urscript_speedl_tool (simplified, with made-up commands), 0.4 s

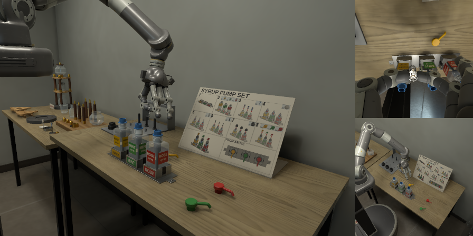R -107 199 941, -14 97 -18, 65 -4 -76, 10, tips 0 -19 157, 30 96 176, 0 14 159, -30 103 174. Base. Camera 381, 1 23 97, 100 -3 0

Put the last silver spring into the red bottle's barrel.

speedl(in_tool([-0.097, 0.220, 0.004, 0.01, -0.13, -0.01]), a=5)
rq_move(255)
set_thumb([0.000, 0.000, 0.000])
set_index([0.000, 0.000, 0.000])
set_middle([0.000, 0.000, 0.000])
set_ring([0.000, 0.000, 0.000])
set_base([0.000, 0.000, 0.000])
